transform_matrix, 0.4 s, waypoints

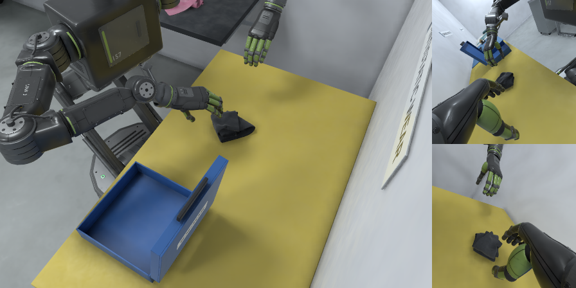R 419 4 113, 18 27 -95, 51 80 32, 61, tips 15 9 124, 21 85 126, 4 85 125, -12 85 122, -27 87 110. L 382 284 144, 3 -8 -100, -22 97 -9, 88, tips 15 5 124, 21 -98 125, 4 -98 125, -12 -99 121, -28 -96 106. Base. Camera 921 -498 906, -40 44 -80, 74 67 0
right matrix: -0.845 0.505 0.175 0.419 0.535 0.801 0.267 0.004 -0.005 0.320 -0.947 0.113; gripper: 0.061; thumb: 0.015 0.009 0.124; index: 0.021 0.085 0.126; middle: 0.004 0.085 0.125; ring: -0.012 0.085 0.122; little: -0.027 0.087 0.110
left matrix: -0.976 -0.216 0.030 0.382 -0.218 0.972 -0.085 0.284 -0.011 -0.089 -0.996 0.144; gripper: 0.088; thumb: 0.015 0.005 0.124; index: 0.021 -0.098 0.125; middle: 0.004 -0.098 0.125; ring: -0.012 -0.099 0.121; little: -0.028 -0.096 0.106
base: 0.000 0.000 0.000

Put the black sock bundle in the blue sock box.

right matrix: -0.845 0.489 0.216 0.435 0.534 0.777 0.333 0.051 -0.005 0.397 -0.918 0.061; index: 0.021 0.085 0.125
left matrix: -0.976 -0.216 0.031 0.382 -0.218 0.972 -0.085 0.284 -0.012 -0.090 -0.996 0.143; middle: 0.004 -0.098 0.126; ring: -0.012 -0.100 0.122; little: -0.028 -0.099 0.105
